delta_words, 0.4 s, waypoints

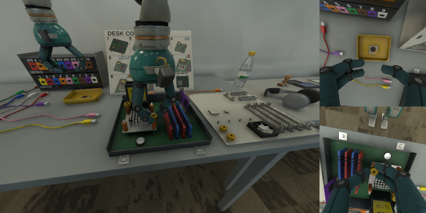R -12 162 214, 0 100 1, -94 0 -34, 9, tips 0 -13 145, 12 12 146, -12 13 146. L -337 110 408, -3 100 9, 98 1 20, 33, tips 0 26 130, 12 -24 131, -12 -25 131. Base. Head -8 33. Camera 235, 0 54 84, 100 0 0

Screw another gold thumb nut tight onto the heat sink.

R near 2 cw 50 close 9t500511495i500492497m500492497 L up 1 tipnear 1 close 1t500500500i500500500m500500500 B500500500 E502498
